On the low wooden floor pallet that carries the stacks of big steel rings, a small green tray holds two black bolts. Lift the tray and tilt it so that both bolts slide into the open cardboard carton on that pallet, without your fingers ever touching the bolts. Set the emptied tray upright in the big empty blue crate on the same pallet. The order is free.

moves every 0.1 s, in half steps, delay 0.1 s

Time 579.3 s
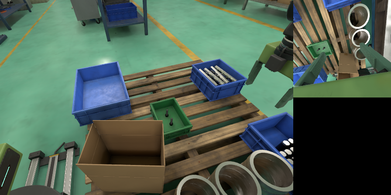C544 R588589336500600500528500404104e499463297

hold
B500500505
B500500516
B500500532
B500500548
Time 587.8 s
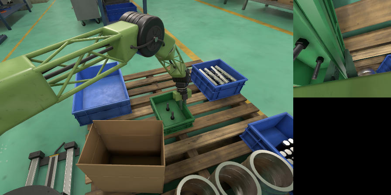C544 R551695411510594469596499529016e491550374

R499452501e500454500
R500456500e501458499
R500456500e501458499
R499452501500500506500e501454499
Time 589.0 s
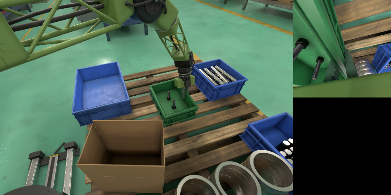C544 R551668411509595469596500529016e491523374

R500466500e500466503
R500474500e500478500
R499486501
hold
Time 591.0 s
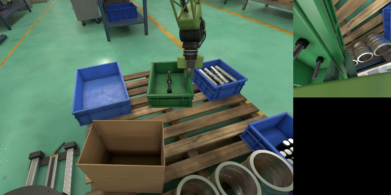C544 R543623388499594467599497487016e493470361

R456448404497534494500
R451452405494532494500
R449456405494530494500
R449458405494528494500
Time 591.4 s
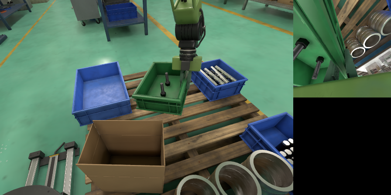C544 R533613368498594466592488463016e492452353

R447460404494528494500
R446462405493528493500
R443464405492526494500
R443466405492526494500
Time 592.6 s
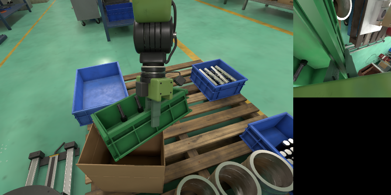C544 R496594307495585448550457425016e490425333

R441484424490522496500
R451486439490518498500
R462490454493514498500
R478494474
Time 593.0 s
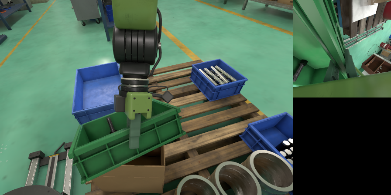C544 R484590290490580441536448423016e492424329

hold
R499498501503500503500
hold
R499496501503500500500
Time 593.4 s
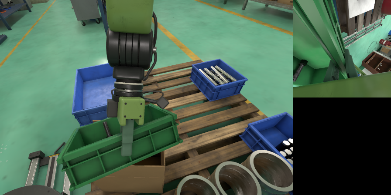C544 R481590287489579440533446423016e493424328

R500488500497500497500
R500476500487500493500
R501470501479500490500
R500466503473500489500
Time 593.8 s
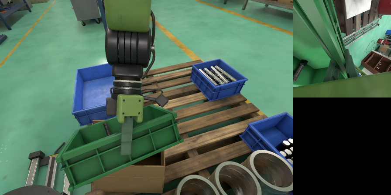C544 R481587286491576436531441426016e491424331

R497466503471500489500
R497466506468500486500
R497470508465498486500
R495472513465498486500
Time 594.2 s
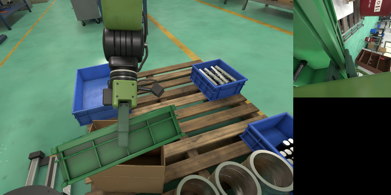C544 R481580287498560420524422442016e486427341

R491478517465500486500
R491482520465500486500
R490488524465500486500
R489490527465498486500
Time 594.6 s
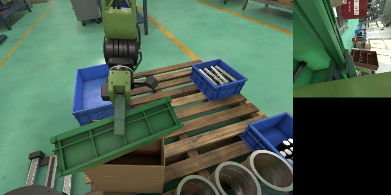C544 R479576290503536407515407465015e483438354

R486492532465498486500
R485496536465500486500
R482496539465500486500
R481494543465500486500
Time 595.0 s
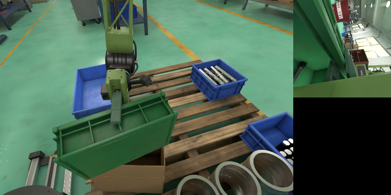C544 R477574296506509401504400491015e480453367

R478492549464500485500
R477494555464500485500
R476496556464500485500
R476498553466498485500
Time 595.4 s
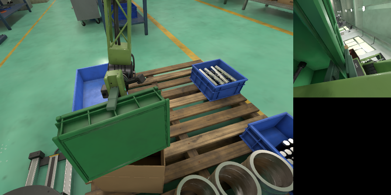C544 R472573307505482402493402518015e476470378

R479502548468498486500
R482502542472500488500
R486504532478502491500
R490502524482500492500
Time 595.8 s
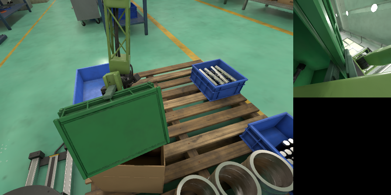C544 R468574318503460408484409539015e472484385

R494502514487500495500
hold
hold
hold
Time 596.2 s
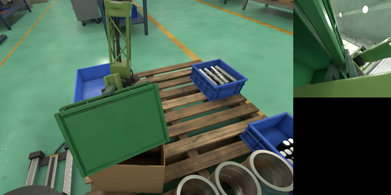C544 R466574321502453412481413546015e472489386

R500498500496500498500
hold
hold
R499498499
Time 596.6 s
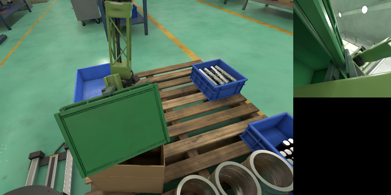C544 R466574321501452412481414547015e472490386

R499498499497500497500
R500498500
R504492504504500502500
R508482512514502506500
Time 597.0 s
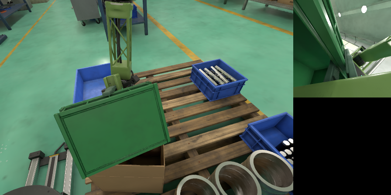C544 R466574321501451413480414548015e473490386

R512474522522504509500
R515474530529506511500
R513476537532508511500
R513478540534508512500
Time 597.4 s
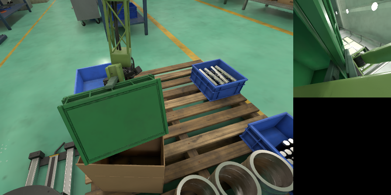C544 R469570325501467406487406533015e468476385

R513484543534508512500
R512488547534510509500
R510494551534510509500
R507498557534510509500
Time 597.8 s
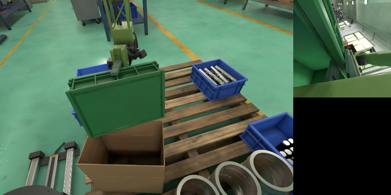C544 R471567335496492400498400508015e463458382

R507502562534512507500
R505508567534512507500
R504512571534512507500
R502516575535512505500
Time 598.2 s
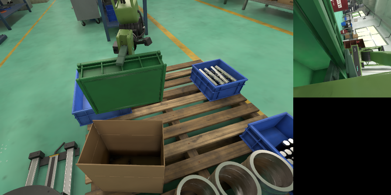C544 R473568348487518403504402481015e460447379

R501520579535512505500
R499524586535514505500
R498530593535514502500
R496532598535514502500
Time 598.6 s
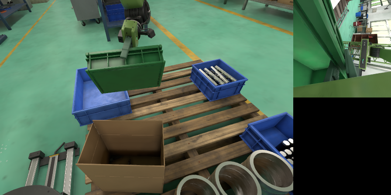C544 R473572366477542412506411456015e458443377

R495534602535514502500
R494540607535514499500
R496540609535514499500
R494540607533514499500
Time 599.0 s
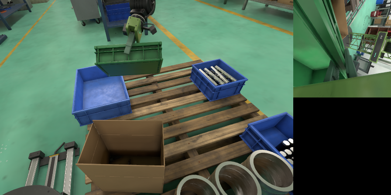C544 R473580388469563429501425433015e457444378

R496534589527512499500
R497526569520510498500
R499516542513506499500
R498508518
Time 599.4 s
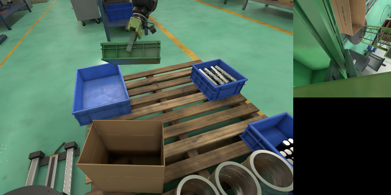C544 R472587407464576445494440420015e457448381

hold
R500500500503500500500
hold
hold
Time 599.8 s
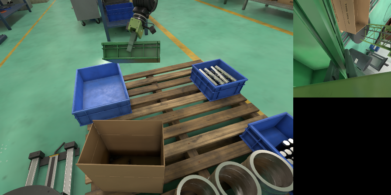C544 R472588410464577447494442419015e457449382

R500498500503500500500 B500500506
B500500519
B500500536
B500500551
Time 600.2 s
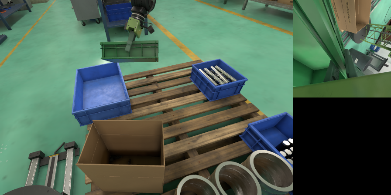C544 R468588412464577448495443418015e454448383

B500500562
B500500567
B500500566
B500500560
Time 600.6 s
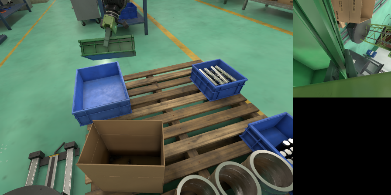C544 R436588428474577442510442419015e427448397

B500500550
B500500536
B500500519
hold
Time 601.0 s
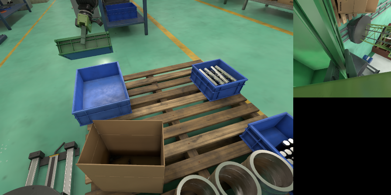C544 R406588437484577439522442421015e402448405

hold
hold
hold
R500502500
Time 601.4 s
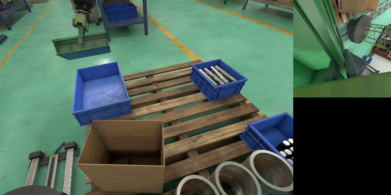C544 R405588437484577439523442421015e400448406

R500524500508500503500
R499550501515500505500
R497572503520500506500
R496584504522500506500
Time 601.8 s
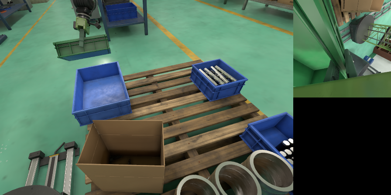C544 R405593437483580443524447419015e401450406

R496596504525500506500
R497604506527500508500
R497608506527500508500
R496608507527500508500
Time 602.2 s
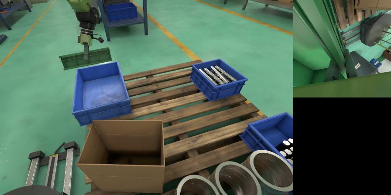C544 R404614438479587456526462411015e404459409

R494608508527500508500
R497608508527500508500
R498606510525500506500
R498606510522500506500
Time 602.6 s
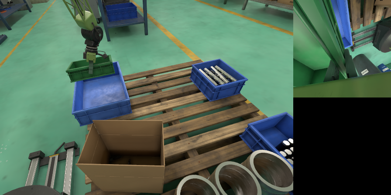C544 R403638440474593473528480406015e408473413

R496608510522500506500
R497608508520500506500
R498606507515500505500
R498606507511500503500
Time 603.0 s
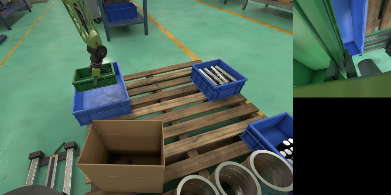C544 R402661441470594486529495404015e412491416

R498606504
R500606503506500500500
R500604503
R500600503
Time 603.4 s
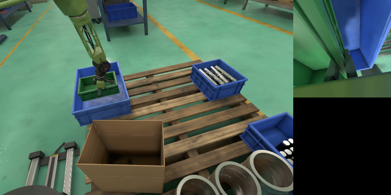C544 R402684442469595489529499404015e413513418

R501588501
R501574501
R500558503
R499546501
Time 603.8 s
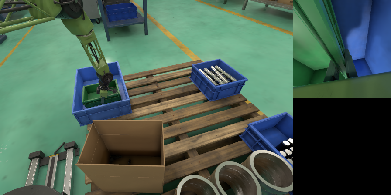C544 R402704442469595490529499404015e413533417

R500530503
R500518503
hold
hold
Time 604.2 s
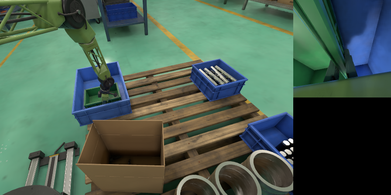C544 R402711442469595490529500404015e413541417

hold
hold
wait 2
R501500501
hold
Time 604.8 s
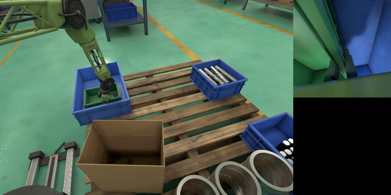C544 R402712442469595491529500404015e413541417

hold
hold
R500500500500500500533
hold
hold
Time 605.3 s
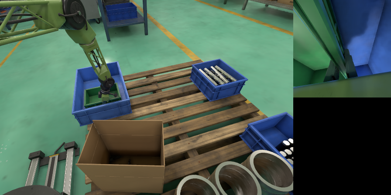C544 R402712442468594491529500404016e413541416

hold
hold
hold
hold
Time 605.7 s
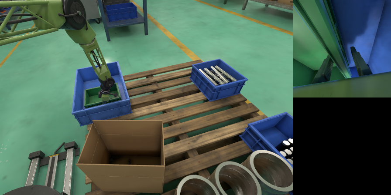C544 R402712442469594491529500404048e413541417

R500498500
hold
R500496500
R500492500
R500472500
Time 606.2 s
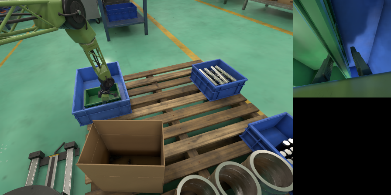C544 R402711442469595491529500404049e413541417

R500450500
R500424503
R499408501
R500394500
